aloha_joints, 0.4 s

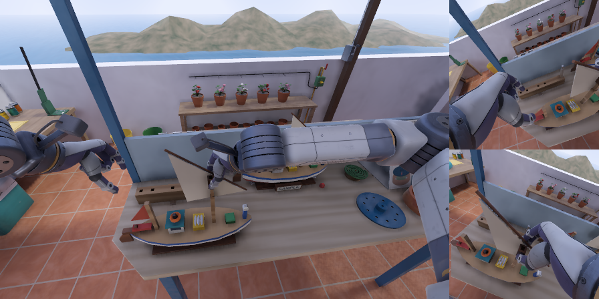R joints 96 39 -89 129 58 -74 103, 470 -22 277, 0 36 -93, 100 -1 0, 15, tips 15 30 124, 23 60 126, 7 61 125, -9 40 59, -20 37 57. L joints 64 64 -41 132 71 -85 69, 468 201 326, 3 -32 -95, -100 -5 -1, 40, tips 15 -9 124, 15 -84 125, 6 -43 74, -10 -40 66, -21 -39 60. Torso joints 766. Base. Camera 136 -12 641, 78 -11 -61, -13 -99 0
[1.123, 1.115, -0.717, 2.306, 1.234, -1.486, 1.206, 0.41, 0.015, -0.009, 0.124, 0.015, -0.084, 0.125, 0.006, -0.043, 0.074, -0.010, -0.040, 0.066, -0.021, -0.039, 0.060, 1.673, 0.689, -1.546, 2.253, 1.013, -1.293, 1.790, 0.16, 0.015, 0.030, 0.124, 0.023, 0.060, 0.126, 0.007, 0.061, 0.125, -0.009, 0.040, 0.059, -0.020, 0.037, 0.057, 0.766, 0.000, 0.000, 0.000]

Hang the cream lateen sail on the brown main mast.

[1.123, 1.115, -0.718, 2.305, 1.234, -1.487, 1.206, 0.41, 0.015, -0.009, 0.124, 0.015, -0.085, 0.125, 0.006, -0.043, 0.074, -0.010, -0.040, 0.066, -0.021, -0.038, 0.059, 1.657, 0.690, -1.556, 2.255, 0.989, -1.287, 1.795, 0.01, 0.017, 0.047, 0.120, 0.022, 0.051, 0.122, 0.006, 0.053, 0.122, -0.010, 0.040, 0.059, -0.019, 0.038, 0.058, 0.766, 0.000, 0.000, 0.000]
